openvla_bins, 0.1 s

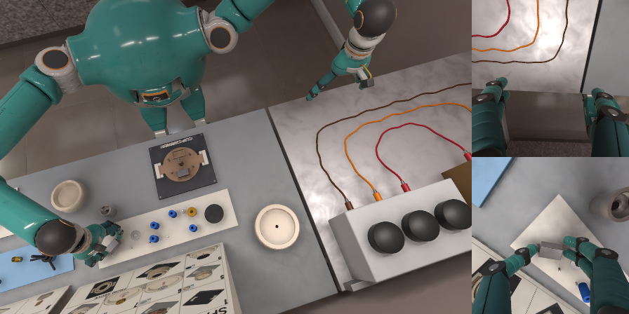R -365 252 783, 3 36 93, 41 -85 32, 40, tips 0 -29 145, 12 28 146, -12 28 146. L 275 -186 743, 3 36 93, -96 28 -8, 126, tips 0 75 145, 12 -74 147, -12 -74 147. Base. Camera 840, -3 -36 -93

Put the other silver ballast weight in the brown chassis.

128 128 128 128 128 128 65 128 130 128 128 126 128 128 124 128 128 128 128 128 128 128 255 128 128 128 128 128 128 128 128 128 128 128 128
